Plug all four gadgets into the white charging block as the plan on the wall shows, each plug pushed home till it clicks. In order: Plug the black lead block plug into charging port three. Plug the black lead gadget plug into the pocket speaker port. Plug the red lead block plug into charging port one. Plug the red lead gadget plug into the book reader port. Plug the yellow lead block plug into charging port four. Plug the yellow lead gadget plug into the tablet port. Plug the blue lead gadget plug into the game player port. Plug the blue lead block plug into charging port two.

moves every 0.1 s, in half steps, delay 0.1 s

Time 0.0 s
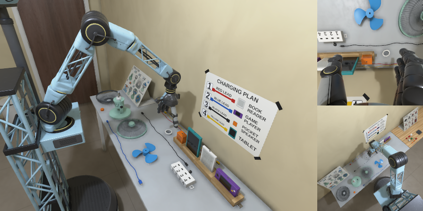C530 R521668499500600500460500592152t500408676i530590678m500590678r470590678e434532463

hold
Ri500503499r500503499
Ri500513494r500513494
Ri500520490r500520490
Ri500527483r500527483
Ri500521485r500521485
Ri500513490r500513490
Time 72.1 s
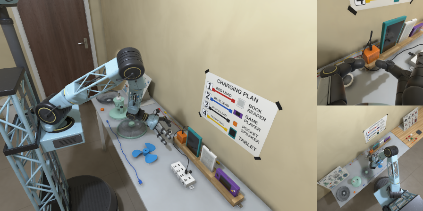C530 R523698510590543493486515402026t500474658i530625657m500523660r470624657e469568457

R483498528535512511500e498500470
R487500527535514511500e500506471
R488504529533514511500e502510473
R488504529533514511500e504514472
R488504529533514511500e504516472
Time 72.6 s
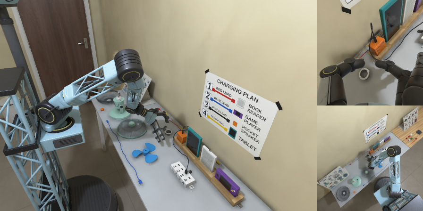C530 R519698518584554497470542415026t500474658i530625657m500523660r470624657e469570450

R489504527533516511500e504516472
R490502529531516512500e504518472
R490502529531516512500
R489504527532518514500
R490502529532518514500
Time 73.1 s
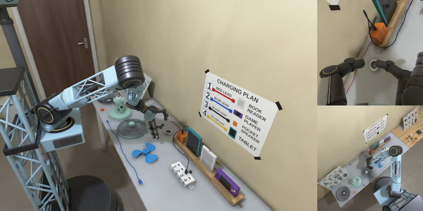C530 R515700526577563502452561437026t500474658i530625657m500523660r470624657e470574443

R490502529531518512500e508526472
R488502529529518512500e510532471
R488502529530518514500e509530476
R490502529530520514500e509528476
R489500527528522515500e510530479
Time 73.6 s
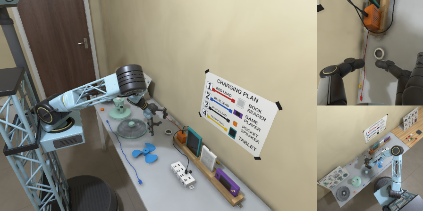C530 R512700534570571507434568466026t500474658i530625657m500523660r470624657e473582437

R489502527528522515500
R490500529528520515500
R489500527526520515500
R489500527526522517500e509536484
R488502529526524517500e511540483
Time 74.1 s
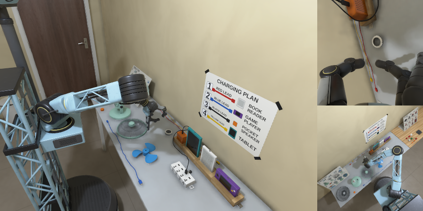C530 R509701542561578512421562498026t500474658i530625657m500523660r470624657e475590433

R490500529526524517500e510538488
R490500529524524515500e510536490
R489500527524524517500e510540488
R489500527524524517500
R489500527522524518500
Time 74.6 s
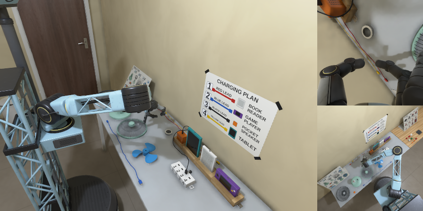C530 R506701550551584518416545531026t500474658i530625657m500523660r470624657e478601430

R490500529520524518500
R490500529520526518500e510540498
R488500529521526520500
R490502529521526520500
R489502527520526518500
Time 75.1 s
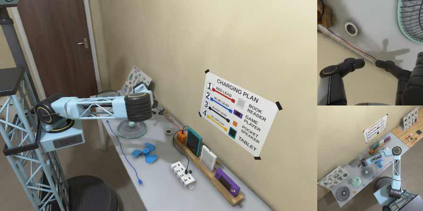C530 R502701558541588524421521558026t500474658i530625657m500523660r470624657e481610431

R487500527518526519500e508540500
R490500529517526521500
R490502529517526521500
R488504529517526521500
R489504527517526521500e506542507
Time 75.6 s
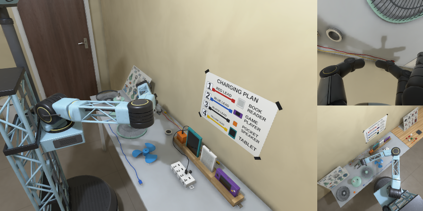C530 R499701566531591529437496578026t500474658i530625657m500523660r470624657e483620432

R490504529515526523500e507544503
R490504529515528523500e506540509
R490504529513528522500e506536507
R487506527513526522500
R489504527513526524500
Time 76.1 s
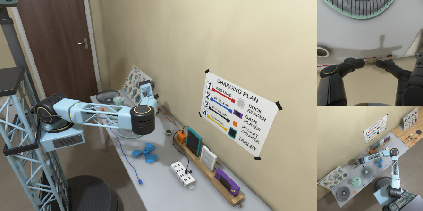C530 R496703573520592535462474589026t500474658i530625657m500523660r470624657e484630435

R490506529511528524500
R490506529511528524500e503540516
R488508529511528524500
R489510527509526525500
R490508529509526525500
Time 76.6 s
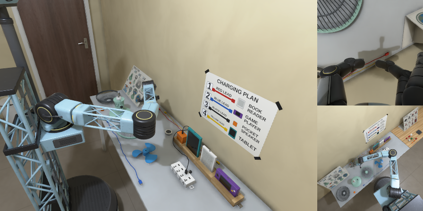C530 R492705581508591540495460591026t500474658i530625657m500523660r470624657e485640439

R488508529509526525500e501538514
R487510527507526525500e501538512
R490510529506528527500e500538518
R490510529506528527500
R490512529505526525500
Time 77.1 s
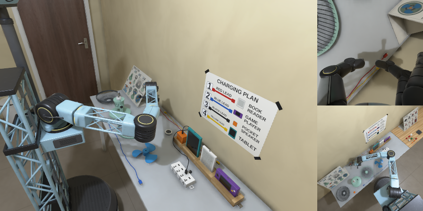C530 R489707589497589545528457586026t500474658i530625657m500523660r470624657e485649443

R487514527506526527500
R489514527504526528500e497540517
R489514527504526528500
R490514529504526528500
R488514529502524528500
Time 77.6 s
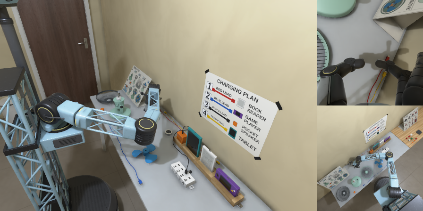C530 R486711597487585550559466574026t500474658i530625657m500523660r470624657e485658448

R490516529502524528500e496534519
R489518527500524529500e496534517
R489518525500524527500e495532517
R491514524501520522500e495528515
R494512520500516518500e495524513
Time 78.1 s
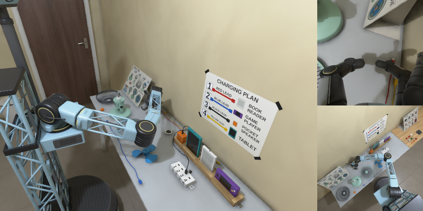C530 R482715605477581554580485558026t500474658i530625657m500523660r470624657e484666453

R497506513499512515500
R494504509500508510500
R497502505
hold
hold
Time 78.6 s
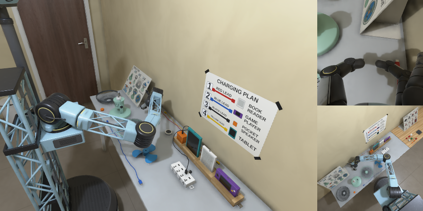C530 R482717607473579556586493551026t500474658i530625657m500523660r470624657e483668455

hold
hold
R503526503
R504550509
R504552509e498510509
R501540504e503492505
